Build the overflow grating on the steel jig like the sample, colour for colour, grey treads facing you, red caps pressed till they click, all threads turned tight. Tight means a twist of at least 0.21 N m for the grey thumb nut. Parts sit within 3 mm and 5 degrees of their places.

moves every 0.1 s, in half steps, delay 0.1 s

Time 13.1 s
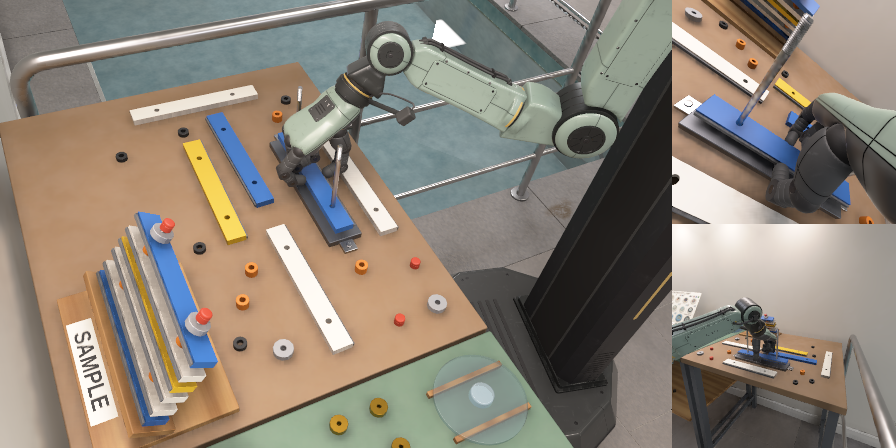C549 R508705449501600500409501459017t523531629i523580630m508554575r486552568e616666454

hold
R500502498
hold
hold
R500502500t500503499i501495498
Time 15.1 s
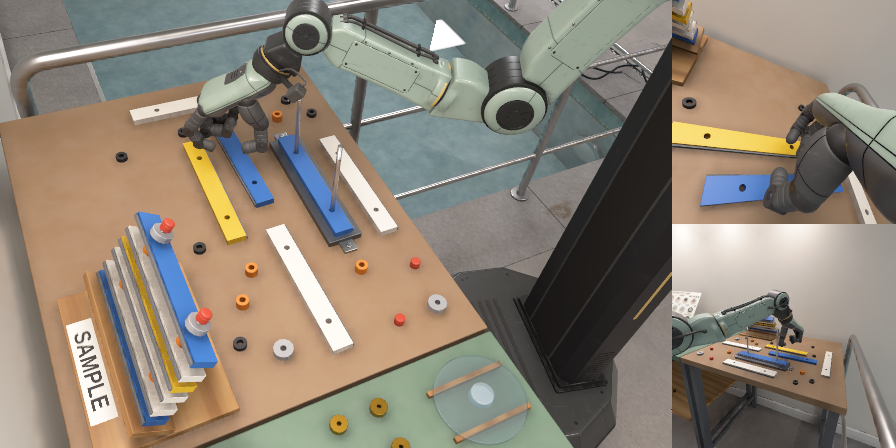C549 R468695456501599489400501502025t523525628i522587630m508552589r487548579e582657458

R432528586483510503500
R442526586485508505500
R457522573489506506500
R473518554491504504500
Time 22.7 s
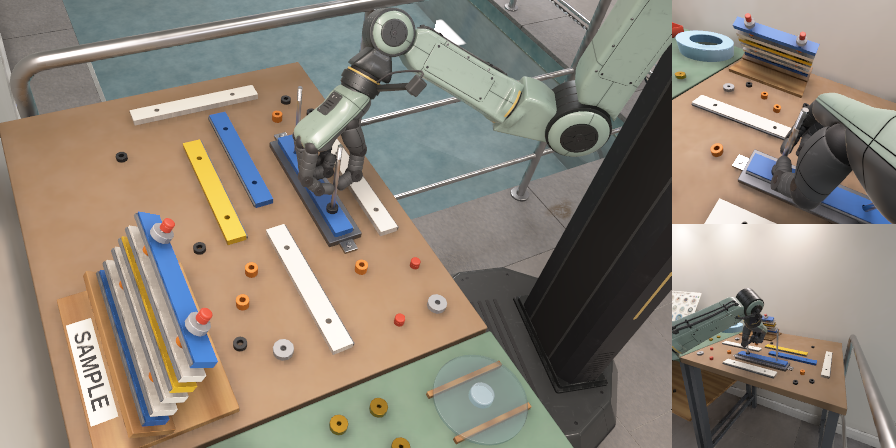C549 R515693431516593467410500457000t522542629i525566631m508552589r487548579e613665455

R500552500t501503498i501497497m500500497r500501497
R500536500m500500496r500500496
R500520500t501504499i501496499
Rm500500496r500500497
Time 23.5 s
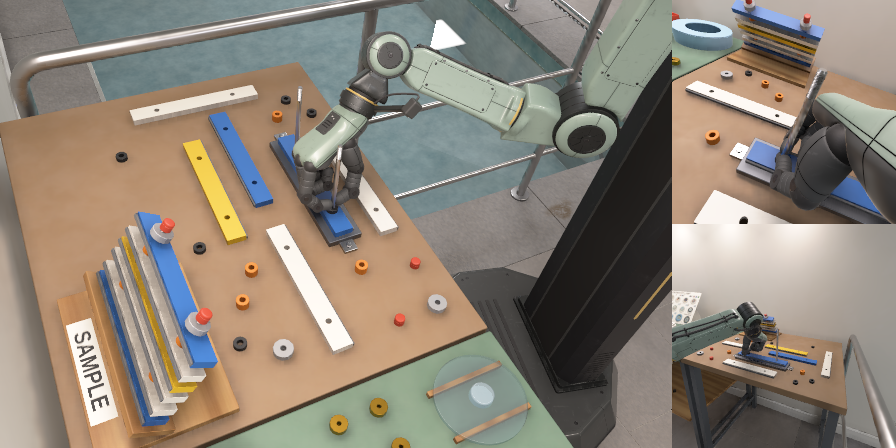C549 R515701431515593468410499457000t523543627i525565630m508552582r487549573e615666455

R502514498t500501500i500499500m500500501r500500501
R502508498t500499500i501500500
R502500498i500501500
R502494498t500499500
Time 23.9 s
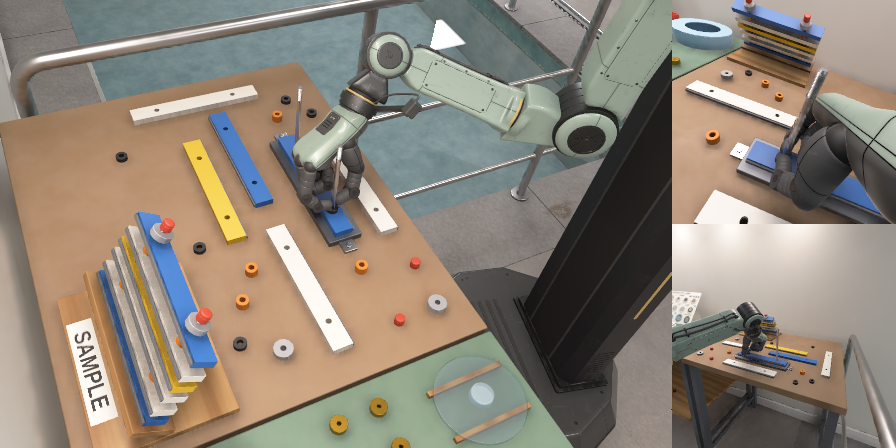C549 R515701431515593468410500457000t523542627i526565630m508552582r487549573e616666454

R500488500t500499500i499501500
R500488500t500497500i500503500
R500492500t500492501i499510500m500500502r500500502
Rt500489502i499513500m500499504r500499504
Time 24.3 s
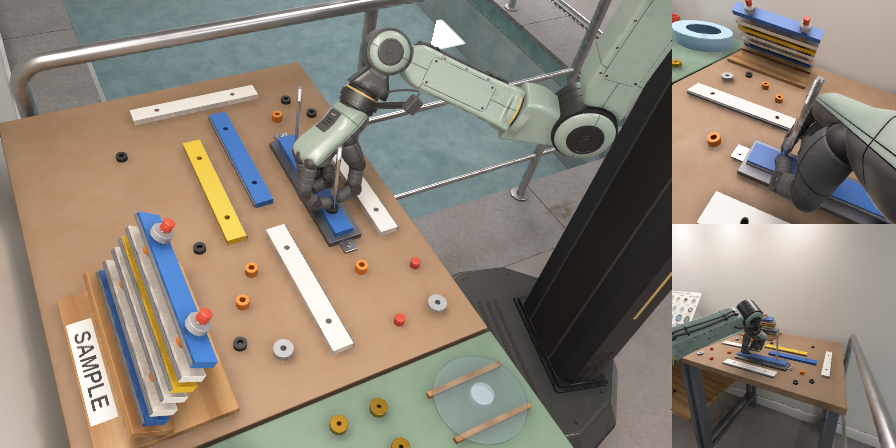C549 R515700431515593468410500457002t523540627i525568630m508553582r487549573e615666455

Rt500490501i498512500m500500506r500500505
Rr500500504
R500498500t500498500m500501503
R499488504t499501500
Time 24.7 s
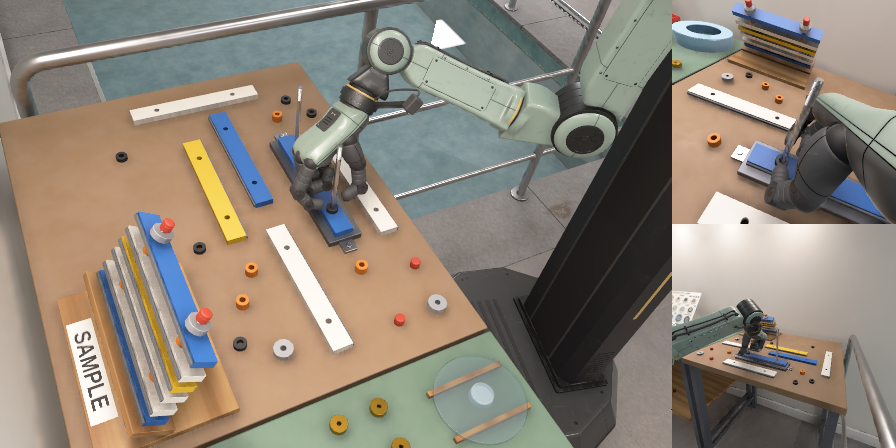C549 R515699431515593468410500457019t523529628i523582630m508552588r487549579e615666455

R498472508500498500500m500500501
R494448519500496500500
R490426531502496500500
R485410546502496500500
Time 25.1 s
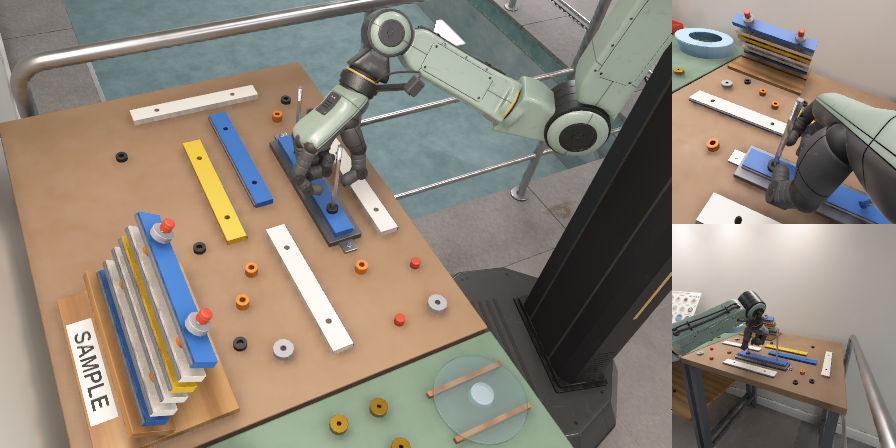C549 R515693433515593468410500456018t522530628i523582630m508552589r487549579e613665455

R483402556500494500500
R477406565502494500500
R471412574
R465430583
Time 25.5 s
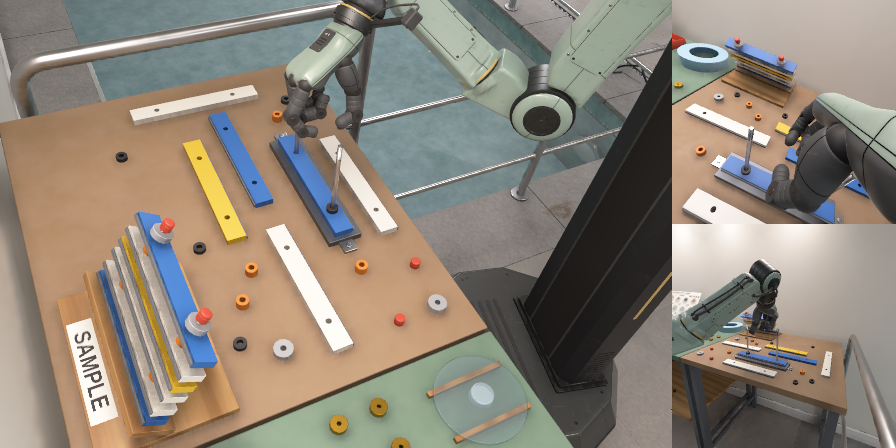C549 R510671447515594470412499453018t522530628i523582630m508552589r487549579e599663460

R461452592
R460484598
R461514602502502500500
R466542599502502500500
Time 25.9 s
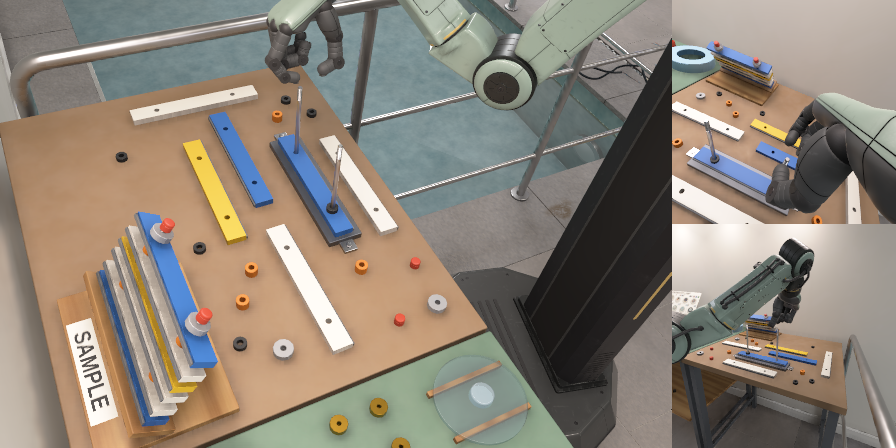C549 R502663467516594470412499453018t522530628i523582630m508552589r487549579e585656471

R471562592500502500500
R476576587500500500500
R479582583500498500500
R484582578500498500500
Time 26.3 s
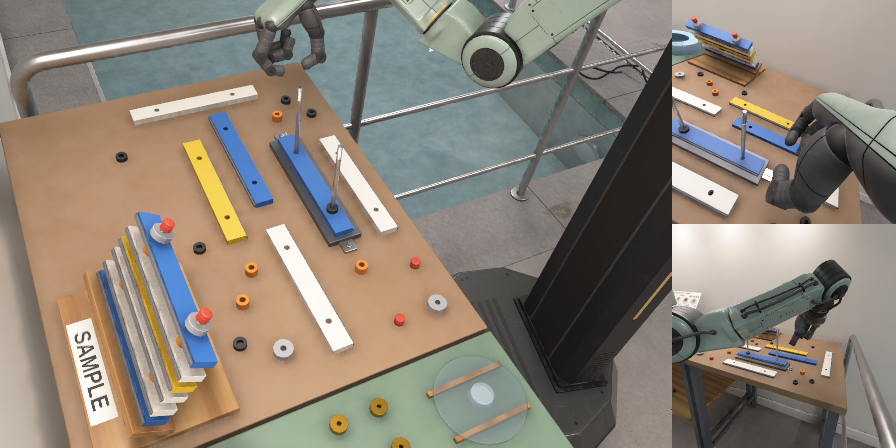C549 R496677487516593469412500453018t522530628i523582630m508552589r487549579e581652480

R487582573500498500500
R491578565500498500500
R492572558502498500500
R494564550502498500500
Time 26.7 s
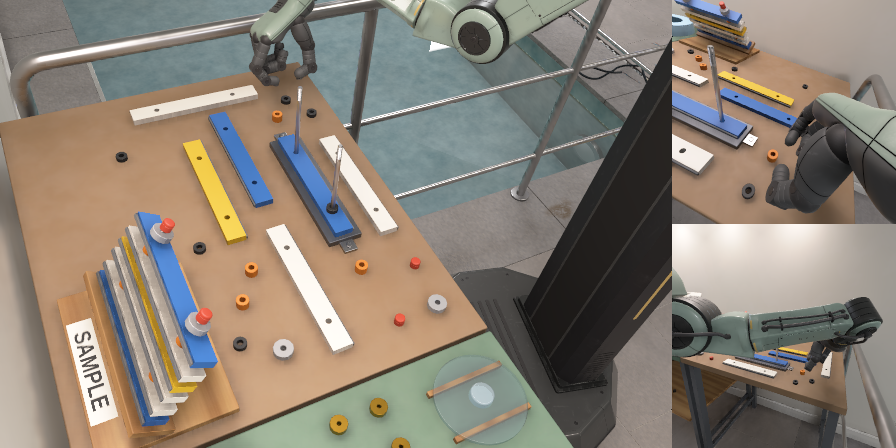C549 R493694503518593467413500451018t522530628i523582630m508552589r487549579e577647488

R494548540
R497530524
R500514510502500500500
hold
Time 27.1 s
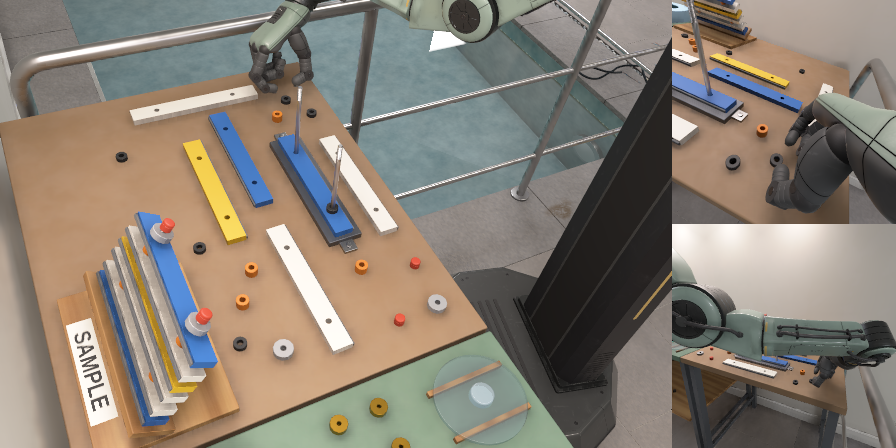C549 R493704510519592467413500450018t522530628i523582630m508552589r487549579e572641495

hold
hold
hold
R501506494
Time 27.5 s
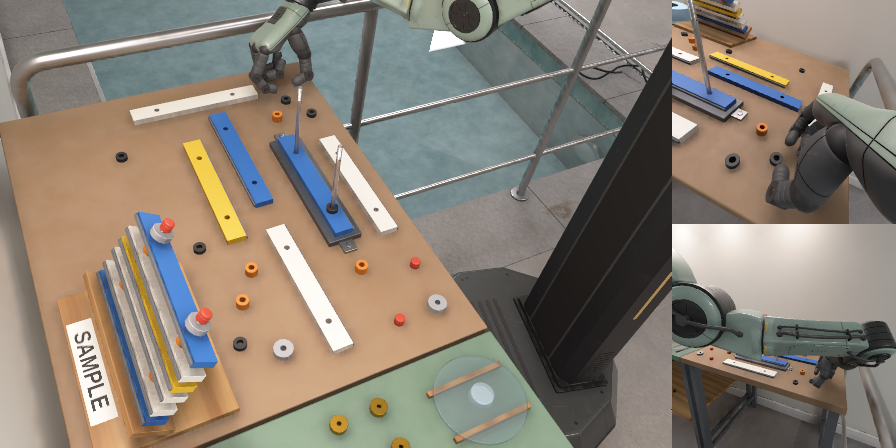C549 R493704510519593467413500450018t522530628i523582630m508552589r487549579e572641495

R501514486
R501522484
R500526488
R502524492
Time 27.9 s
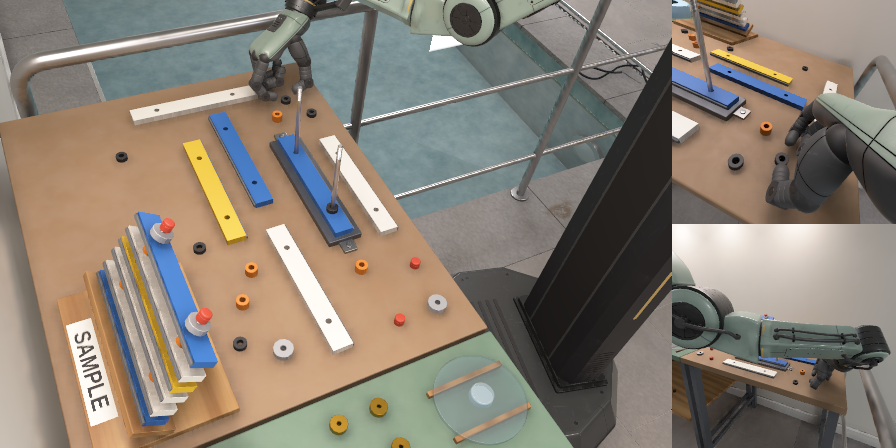C549 R493707508519593468413500450018t522530628i523582630m508552589r487549579e573642494

R500516498
R500508500
Rt500500501i500501501
hold
